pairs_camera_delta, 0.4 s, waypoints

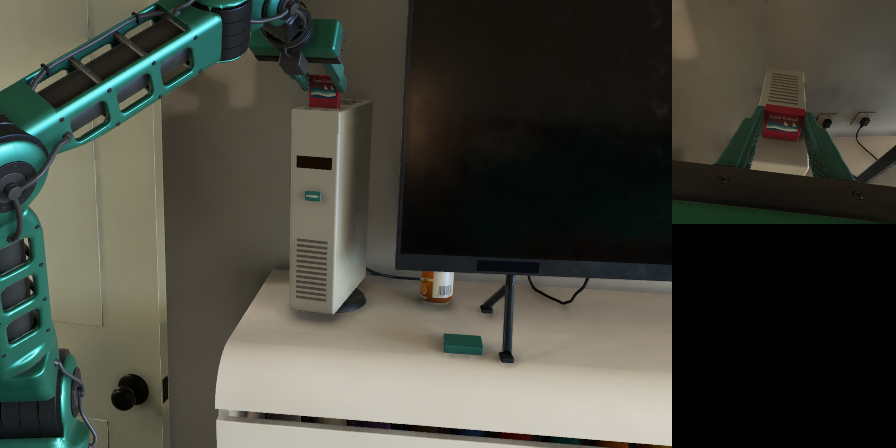R -20 -228 1223, 25 24 94, 96 10 -28, 49. Camera 478, 3 -97 -25

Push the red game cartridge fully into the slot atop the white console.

position x=-1 y=+13 z=+3 rotation rx=-0.8 ry=-0.2 rz=+0.3 grip=-10
